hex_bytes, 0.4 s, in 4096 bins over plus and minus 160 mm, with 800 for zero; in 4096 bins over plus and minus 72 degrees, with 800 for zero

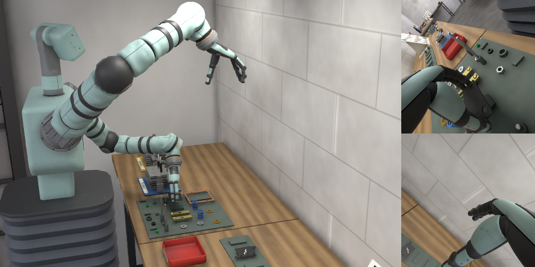R 61 292 1412, 0 100 0, 97 0 24, 81, tips 13 -10 103, 18 89 104, 3 90 105. L -127 815 1770, 0 100 0, -18 0 98, 64, tips 13 0 105, 20 -77 105, 5 -78 105. Base. Camera 1756, -1 30 95, 100 3 0

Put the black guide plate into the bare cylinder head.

800800800800800800000800800800800800800800800800888B3D5748008177D2614800800800800800800800800800800800800
